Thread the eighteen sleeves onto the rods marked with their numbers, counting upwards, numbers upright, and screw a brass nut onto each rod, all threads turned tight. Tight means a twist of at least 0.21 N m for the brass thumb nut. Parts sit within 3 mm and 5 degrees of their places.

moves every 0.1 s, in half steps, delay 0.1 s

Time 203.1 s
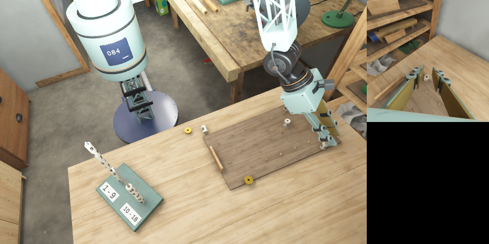C554 R607678354555574463444500417032e519508413

R500544500
R500542502
R498534501
R500518500
R500508500
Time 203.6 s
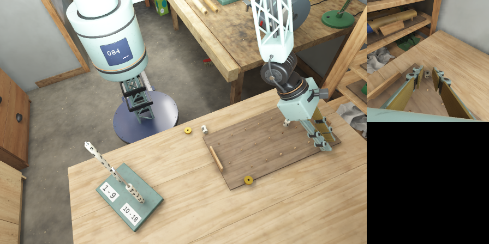C554 R607687354555574463444500417032e522515412

R500502500
hold
hold
R500500500500500500468
hold
hold
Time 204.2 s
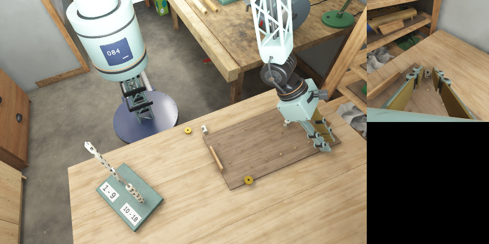C554 R607688354555574463444500417030e522516411

hold
hold
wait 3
R500490500
R500478500
R498454500
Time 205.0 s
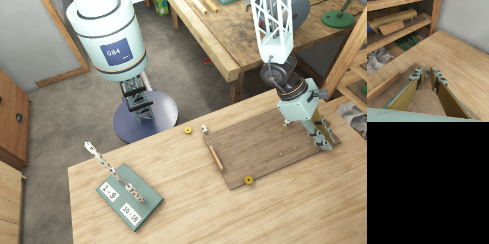C554 R607686354556574462444500417018e522516412

R492434498
R475422494501504502500
R456422487501508502500
R432436482500512500500
R415450478500512500500
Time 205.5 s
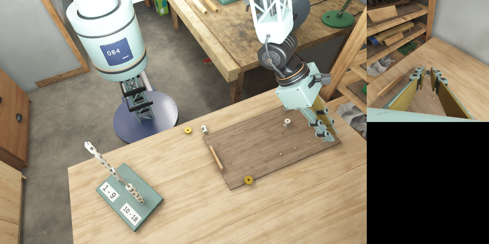C554 R598667351554574460440500420018e513497414

R406460473500514502500
R402462473501516502500
R402462473501518502500
R402462473500520502500
R404462473499520504500
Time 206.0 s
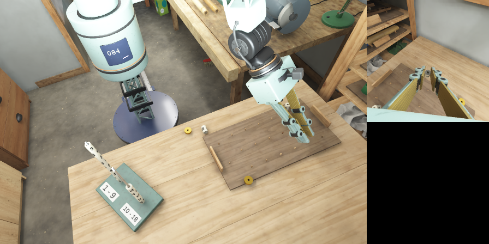C554 R575657345549574454431501428018e502485411

R402462473499522504500
R402462473501522504500
R400462472500522502500
R399462474500522502500
R402462473499524504500
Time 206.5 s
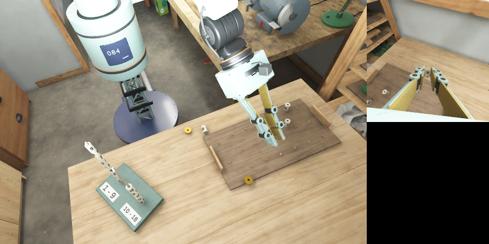C554 R548646338540574446419501441018e489472410

R402462473499524504500
R402462473499524504500
R402462473500524502500
R401462474499524504500
R401462474499524504500
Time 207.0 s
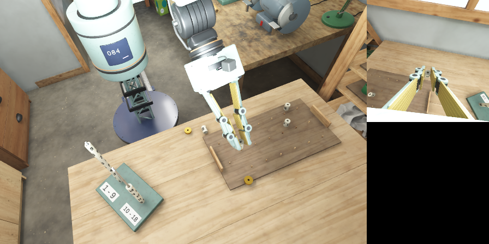C554 R522635331529574439409501458018e475461409

R399462474501524502500
R402460473500524502500
R402460473499524504500
R401462474499522504500
R400462472499522504500
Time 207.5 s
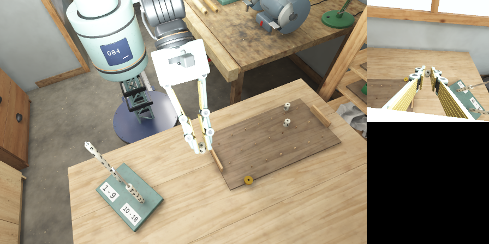C554 R496624324516574435403501477018e460451411

R400462472500520502500
R401462474500520502500
R399464474500518502500
R402466473499516504500
R400468472499516504500
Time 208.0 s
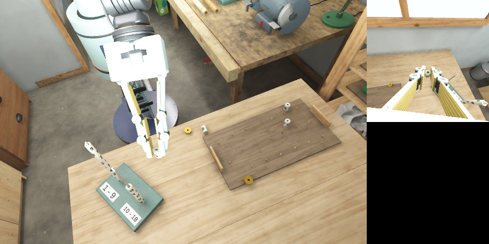C554 R466613317505574433400501493018e441441413

R401470474500514502500
R409478476500512502500
R423490480500508502500
R448506486
R469516491
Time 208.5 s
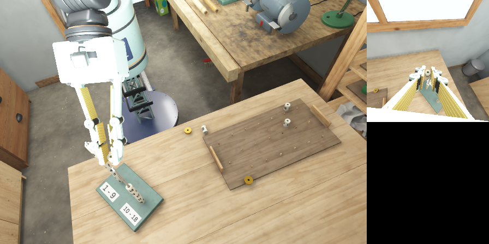C554 R445609311500575434400501501018e428438412

R487516495
R496508499
R500502502
hold
hold
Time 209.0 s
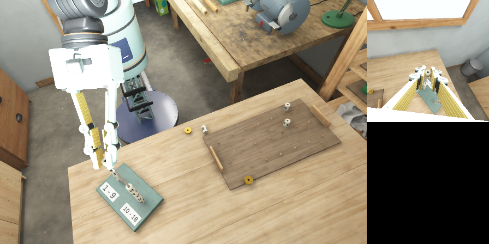C554 R443611310499574433400500501018e428439410

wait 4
R500502500
R500508500
R500512498
R500512498
R500510500
R500510502
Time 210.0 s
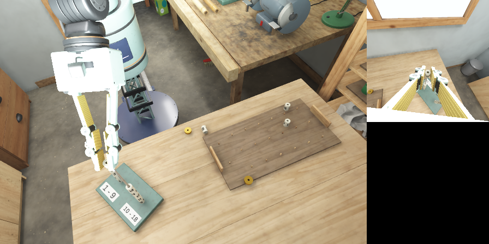C554 R443613310499574433400500501018e429441408

R500512502
R500512500
R500508500
hold
R500500500
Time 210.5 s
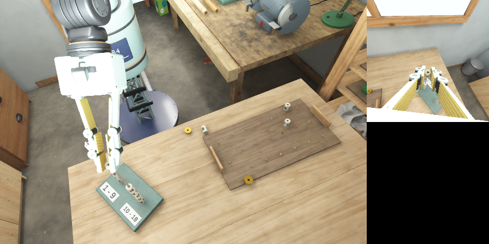C554 R443616310499574433400500501018e429442406

hold
hold
R500506500
R500514500
R500532500
R500548500
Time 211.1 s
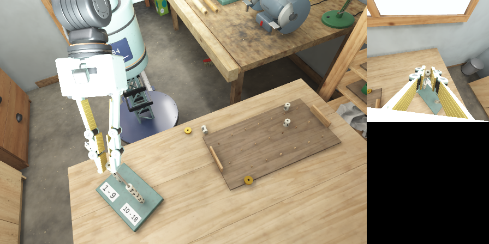C554 R443617310499574433400500502018e430443405

R500562500
R500568500
R500570498
R500570500
R500562500
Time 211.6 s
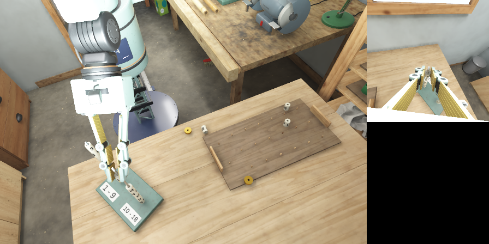C554 R443633310499575434400500502018e435455392

R500556500
R500540500
R500526500
R500512500
R500504500
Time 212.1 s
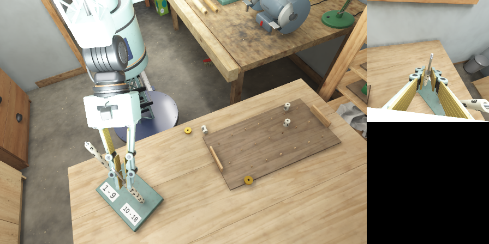C554 R443647310499574433400500502018e439467381

hold
hold
R500500500500500500514
hold
hold
hold
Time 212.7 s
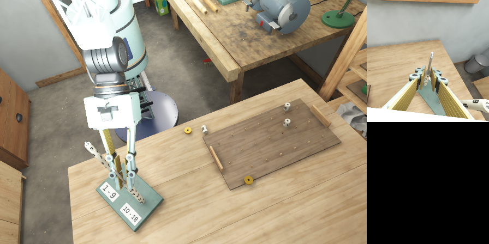C554 R443647310499574433400500501023e439467381

hold
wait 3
R500500508
R499500522
R501500548
R507502567
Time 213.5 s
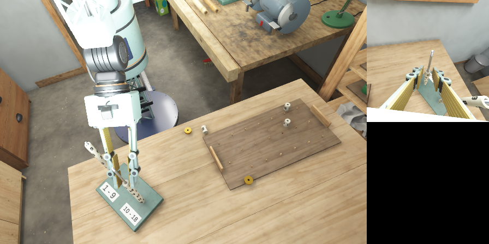C554 R443647314499574433400500501032e440466382

R526504580500494500500
R547508581500490500500
R572512570500486500500
R589514558500484500500
R597516550502482500500
